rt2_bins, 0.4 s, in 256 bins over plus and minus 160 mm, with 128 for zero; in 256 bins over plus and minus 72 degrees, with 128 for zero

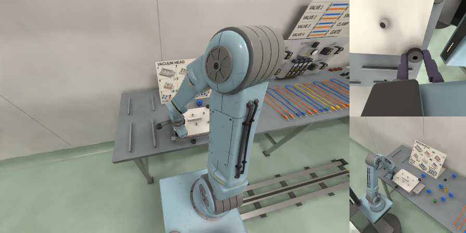R 376 81 78, 0 0 -100, -96 -29 0, 29. Base. Camera 17 168 625, 65 -14 -75, -21 -98 0

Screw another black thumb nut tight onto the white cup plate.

0 128 119 128 127 128 46 188 128 128 128
